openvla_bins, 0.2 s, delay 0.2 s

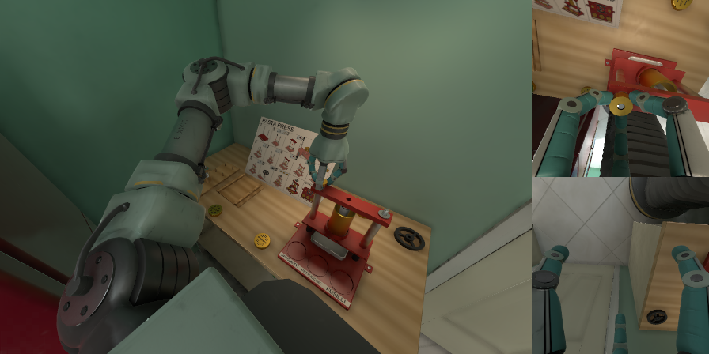R 467 319 246, 0 77 63, -42 -58 70, 142, tips 0 -82 147, 71 41 147, -71 41 147. L 160 13 514, 1 77 64, 100 -4 3, 25, tips 0 22 146, 17 -9 145, -18 -9 145. Base. Head 44 39. Camera 595, 0 -77 -64

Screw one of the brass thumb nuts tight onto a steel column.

128 128 128 128 128 128 255 128 128 128 128 128 128 128 128 128 129 128 128 129 190 180 18 128 131 129 131 126 130 125 125 130 128 128 128 128 128
